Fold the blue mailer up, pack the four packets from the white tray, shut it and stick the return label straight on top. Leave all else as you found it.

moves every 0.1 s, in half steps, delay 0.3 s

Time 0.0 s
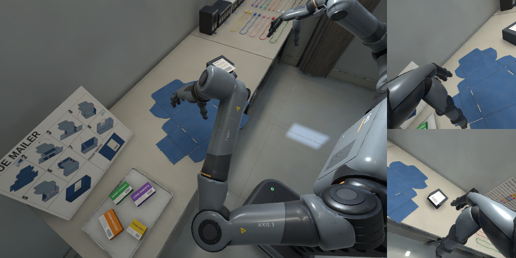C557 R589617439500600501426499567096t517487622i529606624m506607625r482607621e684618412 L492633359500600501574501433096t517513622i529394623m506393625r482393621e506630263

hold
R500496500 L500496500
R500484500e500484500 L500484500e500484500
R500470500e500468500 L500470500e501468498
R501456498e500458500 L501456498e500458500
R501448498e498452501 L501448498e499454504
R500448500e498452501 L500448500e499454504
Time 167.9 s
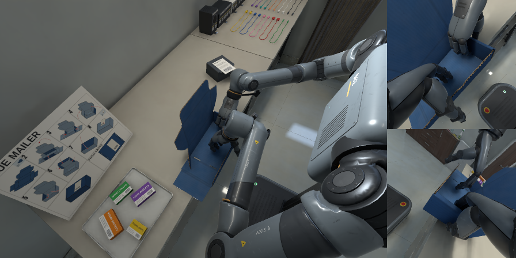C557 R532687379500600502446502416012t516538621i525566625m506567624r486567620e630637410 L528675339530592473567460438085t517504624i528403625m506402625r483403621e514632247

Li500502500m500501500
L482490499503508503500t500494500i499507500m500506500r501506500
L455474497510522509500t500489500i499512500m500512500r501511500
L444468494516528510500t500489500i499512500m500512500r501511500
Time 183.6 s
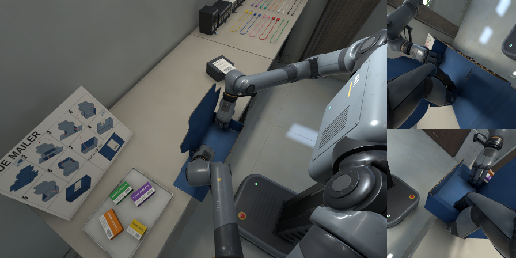C557 R531687379508599515451517415005t517538622i525559623m506559623r486559620e622635412 L498685331463589527440500420000t515460623i524447624m506447624r487447620e516610219

Rt501505499r500499500
Rt501504499r500498499
Rt501505498i500497499m500498499
Rm500498500
Rr500499500
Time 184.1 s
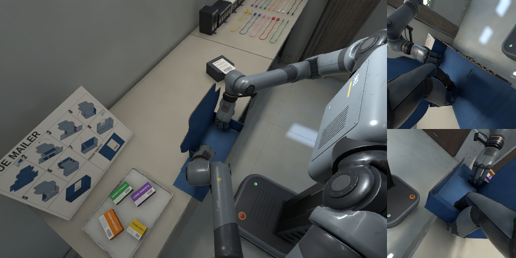C557 R531688379508599515451517415006t516537623i525560624m506561624r486559621e622635412 L498685331464589527440500420000t515460623i524447624m506447624r487447620e516610219

Rt501505499m500499500
Rt501504499i500498500
Rt500501500i500499500
R499506502t500499500i500501500m500501500r500501500
Ri500501500m500502500
R499504502t500498500i500502500m500503500r500502500
R498502501t500498500i500503500m500503500r500503500
R498500501t500498500
Ri500502500
hold
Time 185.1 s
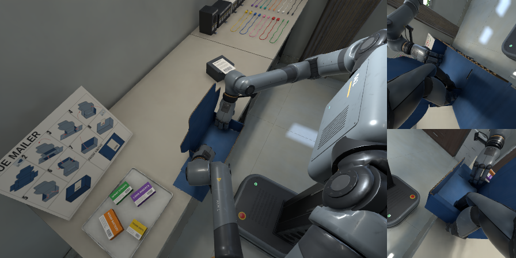C557 R531688379509598515451517415010t516535623i525561624m506563624r486561621e622636412 L498685331464589527440500420000t515460623i524447624m506447624r487447620e516610219

Rm500499500
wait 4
R500502500i500499500
hold
hold
Ri500499499
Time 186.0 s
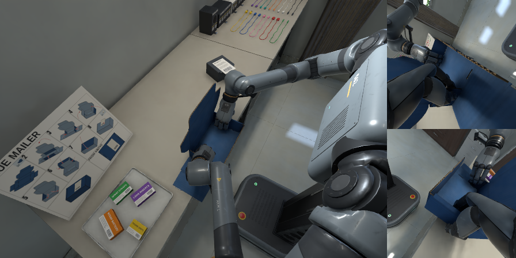C557 R531687379509598515451518415014t516534623i525564624m506564624r486563621e622635412 L498685331464589527440500420000t515460623i524447624m506447624r487447620e516610219

Rm500499499
R498502501498500499500t501499501i500502501m500501500r500496500
R496500501493500502500t501502501i500504501m500501501r501494500
R493498502488500507500m500502501r500499500
R491498504485500509500t500504500
R490498506485502509500t500502499i500499500m500499500r500500499
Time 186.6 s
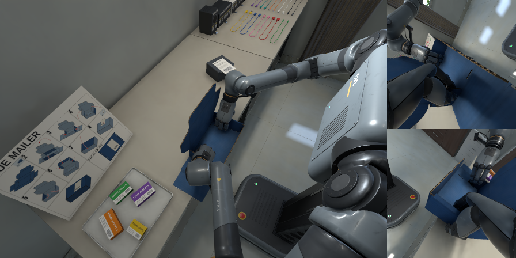C557 R531688378509599514451516415015t517533623i525565624m506564624r486562622e622635412 L498685331464589527440500420000t515460623i524447624m506447624r487447620e516610219

R490500506488502507500t500508497i500495499m500497499r500498499
R491502504490500506500t501513495i499492498m500495498r500496499
Rt501515495i499493498
R494500498
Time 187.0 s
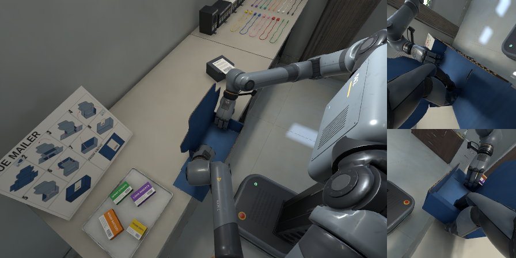C557 R530687379502600504449504414015t517534624i525567624m506565625r486562622e625636412 L498685331464589527440500420000t515460623i524446624m506447624r487448620e516610219

hold
L497520495
R493504494
R493508494
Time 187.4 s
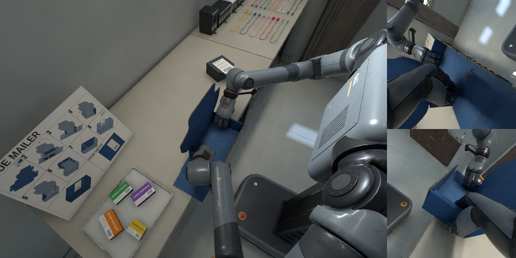C557 R529687380500600501450501414007t517537623i525560623m506561623r486560621e626636412 L498685331464589527440500420000t515460623i524446624m506447624r487448620e516610219

R495510495498500499500
R495512495
R493516494
R493518494
hold
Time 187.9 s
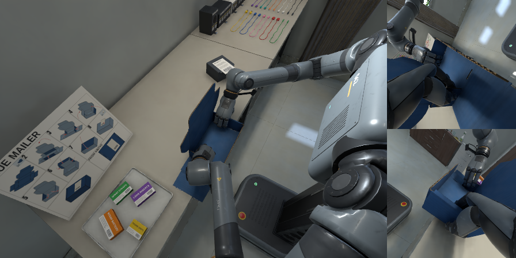C557 R529688380500600501450501414006t517538622i525560623m506561623r486560621e626636411 L498685331464589527440499420000t515460623i524446624m506447624r487448620e516610219

hold
hold
R497510495t502517493i500496499m500498499r500498499
R499510498t502519493i500495499
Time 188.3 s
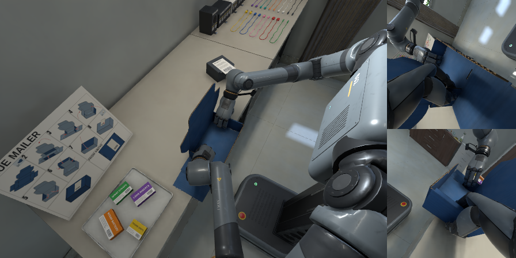C557 R529689380500600500450500414006t517538622i525560622m506561623r486560621e626636411 L498685331463589527440499420000t515460623i524446624m506447624r487448620e516610219

R499508498m500497500r500497499
R500506500
R502506501i500494498m500497499
R502506501r500496498 L499520498
R502506501t503516493m500496498r500495498
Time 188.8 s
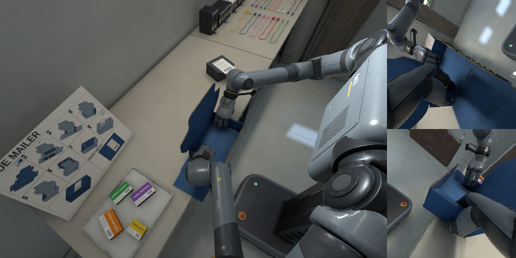C557 R529689380500600500450500414004t517539622i525560623m506561623r486560621e626636411 L498685331464589527440500420000t515460623i524446624m506447624r487448620e516610219

hold
Rt503517493i499492497m500495498r500496498
hold
R500508500
R500512500
R502514501
R501518502
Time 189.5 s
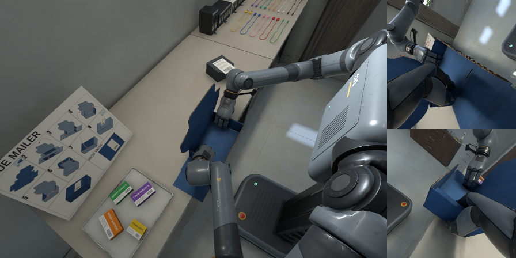C557 R530689380500600500450500413004t517540622i525561623m506561623r486561621e627636412 L498685331464589527440500420000t515460623i524446624m506447624r487448620e516610219

hold
hold
R502518501 L499516498t503484494i499509496m500505498r500502499
L499510496t500499500i500501500m500501500r500501500
L499506498t500501500i500499500m500499500r500499500
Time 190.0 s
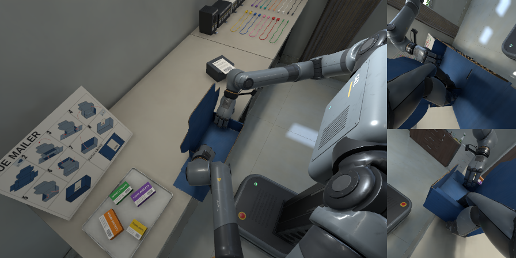C557 R530689380499600499450499414004t517540622i525560623m506561623r486561620e627636411 L498685331464589527440500420000t515460623i524446624m506447624r487448620e516610220

L499504498t500501500i500498500m500498500r500498500
L498502499t500501500i500498500m500498500r500497500
R502518501 L500498500t500502500i500497500m500497500r500497500
Ri499493498m500495498r500497499 L505484497t501508500i501492500m500491500r499491500
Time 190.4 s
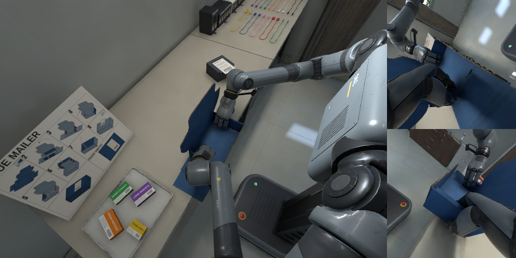C557 R530689380500600499450499414004t517540622i525560622m506561623r486561620e627636411 L498685331464590526440499420001t515463624i524445625m506445625r487446621e516610219

Rt502518492m500496499r500498500 L510466492t502509500i501491500m500491500r499491500
L513458489m500493500r499492500
L515458489501498498500t501503500
L516460496499492496500
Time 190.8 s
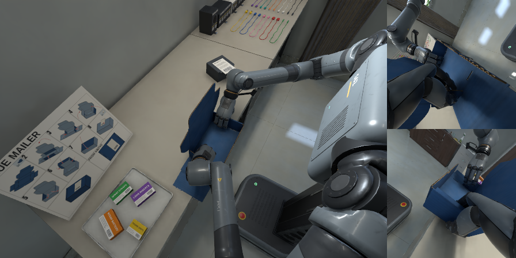C557 R530689380500600499450499414004t517540622i525560622m506561623r486561620e627636411 L499682330464590526440499420011t515467624i525440625m506440625r486440621e516609219

L517462506498484493500
L516472517499476489500
L514482524500470485500
L512488526500468485500
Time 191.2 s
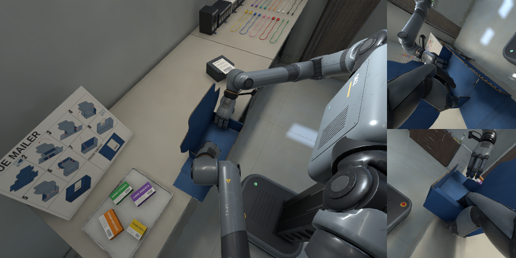C557 R530689380500600499450499414004t517540622i525560622m506561623r486561621e627636411 L503673328465590524443500418021t517472624i525435625m506435625r486435621e517602215

L512492526500468485500
L511492528500468485500
L513490528500466485500
L513490528500466485500
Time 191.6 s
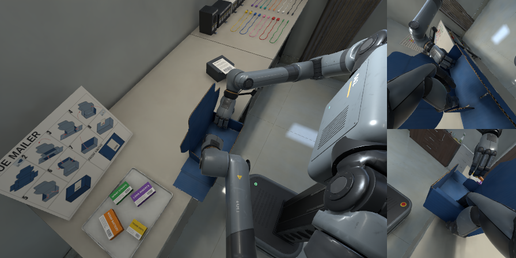C557 R530689380500600499450499414004t517540622i525560622m506561623r486561621e627636411 L507668333470594517463505407021t517472624i525435625m506435625r486434621e520609215

L511490528500468485500
L514492526500468485500
L516492525501468488500
L520494526501468488500
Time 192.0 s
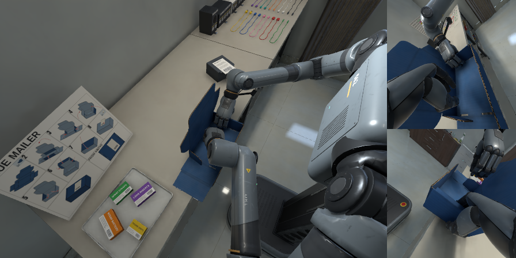C557 R530689380500600499450499414004t517540622i525560622m506561623r486561621e627636411 L510666338478597510489508401021t517472624i525435625m506435625r486434621e524622220

L524494527501466488500
L528496526504466491500
L533498523506466493500
L536498522506466493500
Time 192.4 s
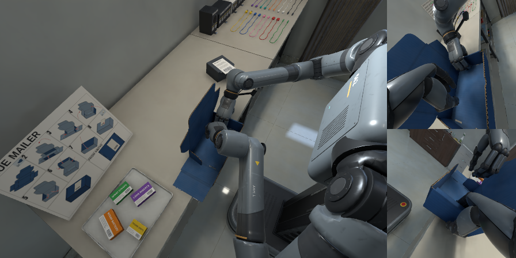C557 R530689380500600499450499414004t517540622i525560622m506561623r486561621e627636411 L515664343486599506514508401021t517472624i525435625m506435625r486434621e528632227

L538500522506466493500
L540500523505466495500
L543500524507466496500
L543500524507466496500
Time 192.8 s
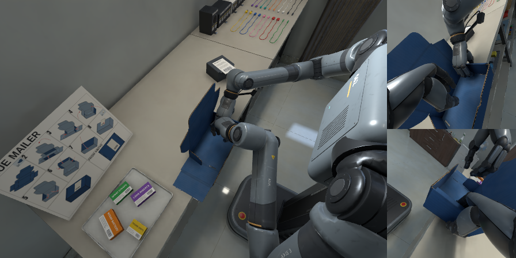C557 R530689380500600499450499414004t517540622i525560622m506561623r486561621e627636411 L523663348490599508540511409021t517472624i525435625m506435625r486434621e536643235

L542502528507466496500
L542506536507468496500
L541508542505474497500
L536512545504480499500
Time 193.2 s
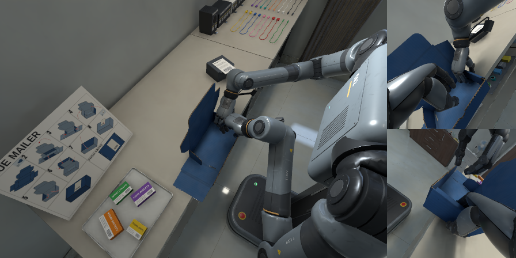C557 R530689380500600499450499414004t517540622i525560622m506561623r486561621e627636411 L534663354492599511565514426021t517472624i525435625m506435625r486434621e551652247

L532514545504482499500
L530514545504484499500e520506549
L528512542504486501500
L516508527
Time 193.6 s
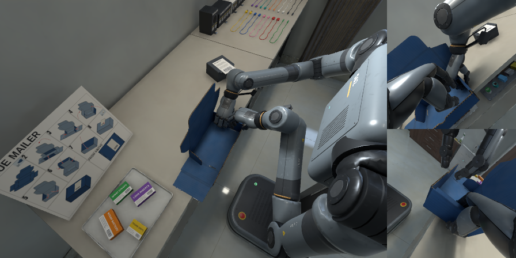C557 R530689380500600499450499414004t517540622i525560622m506561623r486561621e627636411 L543665363491599514578516439021t517472624i525435625m506435625r486434621e559656259

L503502511
hold
L496500499501500498500
L498502501
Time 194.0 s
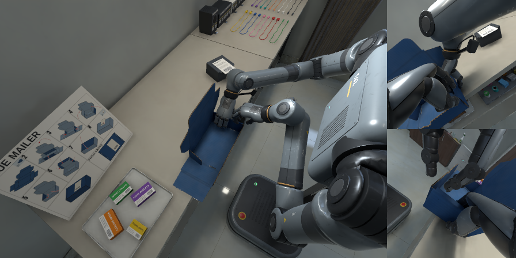C557 R530689380499600499450499414004t517540622i525560622m506561623r486561621e627636411 L547667369489598515581517444021t517472624i525435625m506435625r486434621e561656265

L499512504
L501520504
L499520504
L499518504
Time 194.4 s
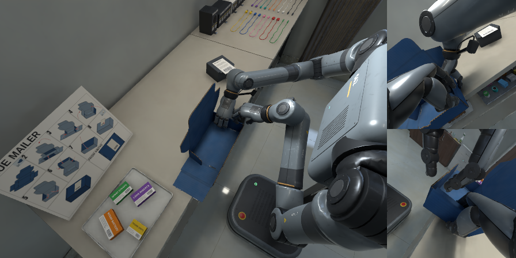C557 R530689380500600499450499414004t517540622i525560622m506561623r486561621e627636411 L547668369490598515581517444021t517472624i525435625m506435625r486434621e562656265

L498514501
L498510501
L498510501500498500500
L498512499
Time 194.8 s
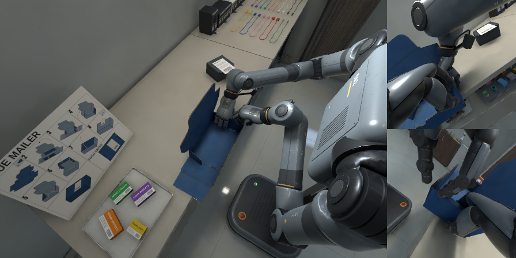C557 R530689380500600499450499414004t517540622i525560622m506561623r486561621e627636411 L547671370490598515581517444021t517472624i525435625m506435625r486434621e562656264

L498516499m500499501
L498518499m500499501
hold
Lm500498502
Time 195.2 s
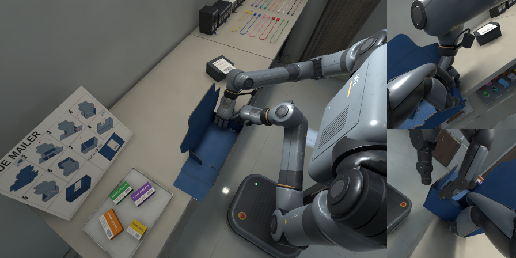C557 R530689380499600499450499414004t517540622i525560622m506561623r486561621e627636411 L547672370489598516582518445020t517472624i525435625m506435624r486434621e562656264

hold
Lm500498503
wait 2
Lm500498503
L498518501m500497503
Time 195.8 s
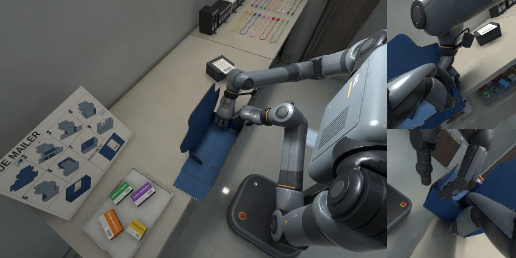C557 R530689380499600499450499414004t517540622i525560622m506561623r486561621e627636411 L547672370488598516582519445021t517472624i525435625m506435623r486434621e562656264

R501520502 L498522501
L498526501m500497504
L498528499m500496504
L498530499
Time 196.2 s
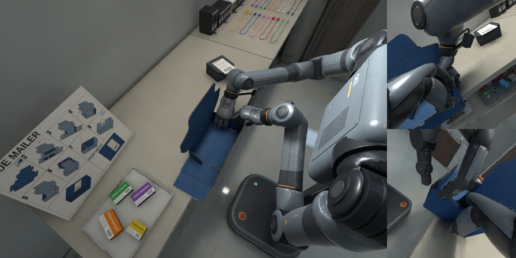C557 R530689380499600500450499414004t517540622i525560622m506561623r486561621e627636411 L547672370488598516582519445020t517472624i525435625m506436624r486434621e562656264

hold
Lm500495505
Lm500494505
hold
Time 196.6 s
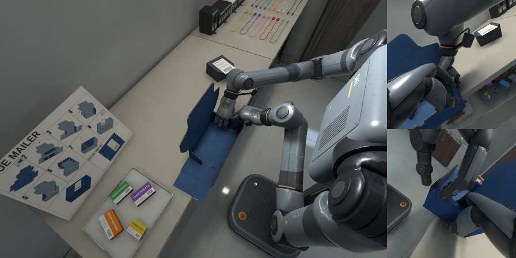C557 R530689380499600499450499414004t517540622i525560622m506561623r486561621e627636411 L547672370488598517582520446020t517472624i525435625m506436623r486434621e562656263

hold
Rt502514495i500494499m500497500r500497499 L498530501m500493505
Rt502512496i500496500m500498500
Rt502510497i500497500
Rt501509497i500498500m500499500r500498499 Lm500492505
R501522502t501509497
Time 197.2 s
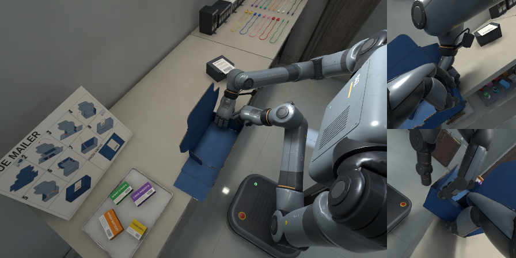C557 R530689380499600499450499414004t517539622i525560623m506561623r486561621e627636411 L547672370487598517582520446020t517472624i525435625m506436624r486434621e562656264

Rt501508497i500499500 Lm500492506
Lm500492506
Lm500491506
Rt501507498 L498530501
hold
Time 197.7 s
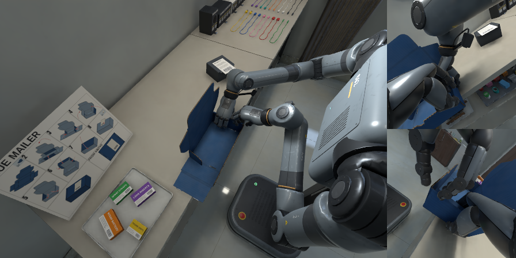C557 R529689380499600499450499414005t517539622i525560623m506561623r486561621e627636411 L547672370487598517582520446020t517472624i525435625m506436624r486434621e562656264

Lm500490505
Ri500500501m500500501r500499500
Rt502517494i500495499m500497500r500497499 Lm500490505
Rt504528486i499488496m500493498r500496498 Lm500490505
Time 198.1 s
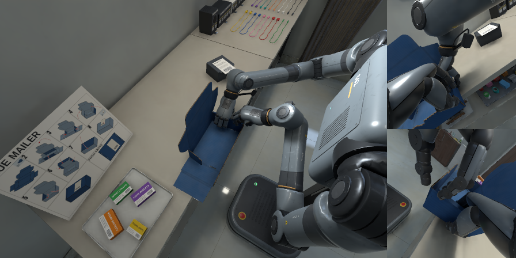C557 R529689380499600500450499414005t517539622i525560623m506560623r486561621e627636411 L547672370487598517582520446020t517472624i525435625m506436624r486434621e562656264

Rt505532483i499485494m500492497r500495498 Lm500490505
Rt505532483
hold
Lm500489505
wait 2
R501518502 L497526503
R501514502 L497520503
R501512502 L495516503
R501510504 L497512503
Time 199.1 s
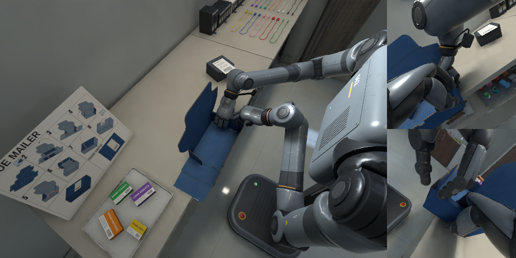C557 R529689380499600499450499414003t516540622i525560623m506560623r486561621e627636411 L548672370487598517582520446021t517472624i525435625m506435624r486434621e562656264

R501508502 L497512503
Lm500489504
hold
hold
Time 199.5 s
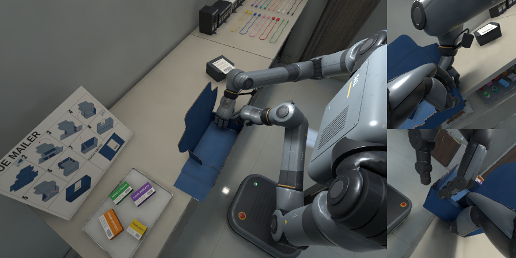C557 R530689380500600499450499414003t516540622i525560623m506561623r486561621e627636412 L548671370488598516582519445021t517472624i525435625m506435625r486434621e562657264

Lm500490503
hold
Lm500492502
Lm500494502
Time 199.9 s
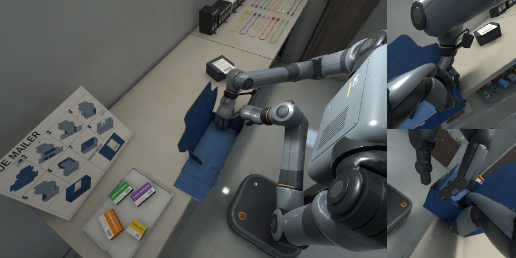C557 R530689380500600500450500414003t516541622i525560623m506561623r486561621e627636412 L548671370489598516582518445022t517472624i525435625m506433626r486434621e562656264

hold
Lm500496502
Lm500497501
Lm500498501
Lm500499501
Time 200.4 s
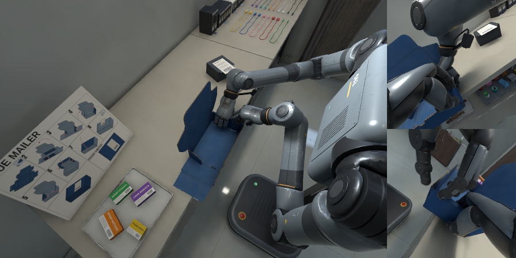C557 R530689380500600500450500414003t516541622i525560623m506561623r486561621e627636412 L548671370489598516582518445023t517472624i525435625m506430626r486434621e562656264

Lm500500501
Lm500500501
Lm500501501
L498510499
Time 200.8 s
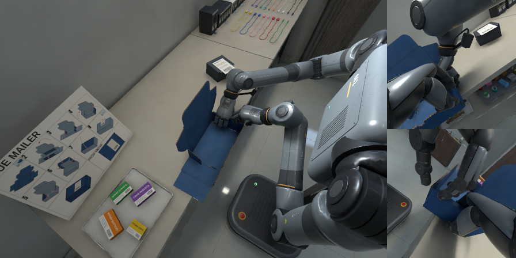C557 R530689380500600499450499414003t516541622i525560623m506561623r486561621e627636412 L547672370489598516582518445023t517472624i525435625m506431626r486434621e562656264

L498502499m500502501
L498498499m500502500
L497500495m500503499
R501510502 L496506493m500503499
R501514502 L497510497m500502499
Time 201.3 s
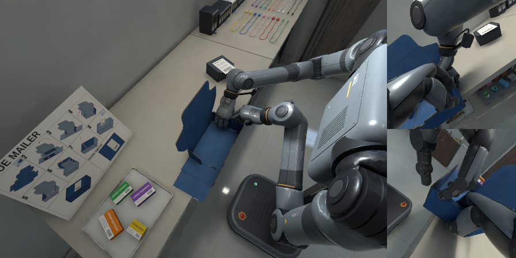C557 R530689380500600499450499414003t516541622i525560623m506561623r486561621e627636412 L547671370489598516582518445022t517472624i525435625m506431626r486434621e562656264

R501516502 L498514499
R501520502 L498518499
R501522502 L498520499
L498524499e491500494
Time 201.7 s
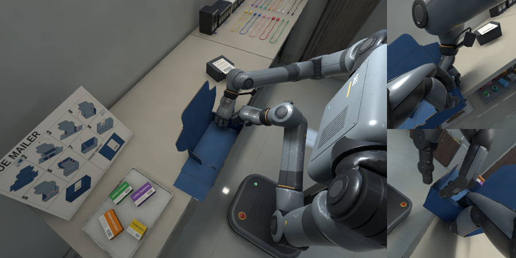C557 R530689380500600499450499414003t516541622i525560623m506561623r486561621e627636411 L547671369489598516582518445021t517472624i525435625m506434625r486434621e562656263

L498528499m500502501
hold
hold
hold
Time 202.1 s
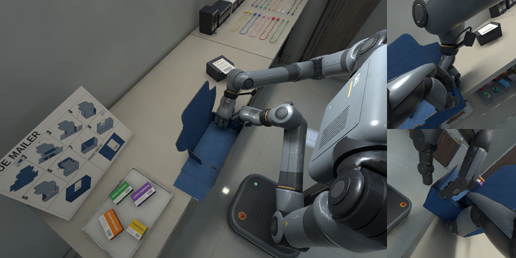C557 R530689380499600499450499414003t516540622i525560623m506561623r486561621e627636411 L547672369488598517582519445021t517472624i525435625m506434623r486434621e561656263

Rt505529485i499486495 L500526500m500501503
Rt504522490i499490497m500495498r500497499 L500528500
Rt503517493i499493498m500496499 L500530500
Rt502514495i500495499m500497500r500498499 Lm500501504
Rt502511496i500497499m500498500
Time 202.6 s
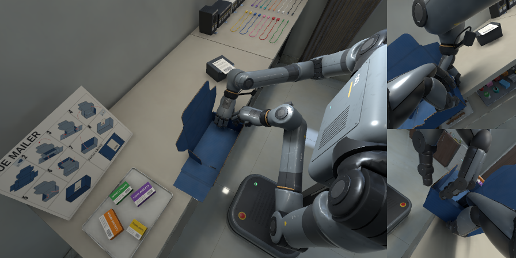C557 R530689380499600499450499414003t516540622i525560623m506560623r486561621e627636411 L547672370488598517582520446021t517472624i525435625m506434623r486434621e561656263

Rt502510497i500498500m500499500r500499500
Rt501509497i500499500 Lm500500504
Rt501508497 Lm500499504
Rt501507498m500500501
